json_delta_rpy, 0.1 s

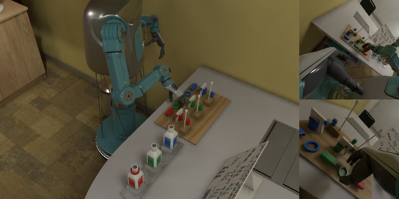R 370 -171 46, 0 0 -100, 89 -46 0, 51, tips 15 14 125, 21 80 126, 4 80 126. L 190 133 183, -32 -92 -22, -80 14 58, 96, tips 15 12 123, 21 -106 124, 4 -106 125. Base. Camera 428 -1448 1281, -12 71 -69, 99 16 -1

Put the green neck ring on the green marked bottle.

{"right": {"position": {"x": -0.1, "y": 0.2, "z": -6.1}}}
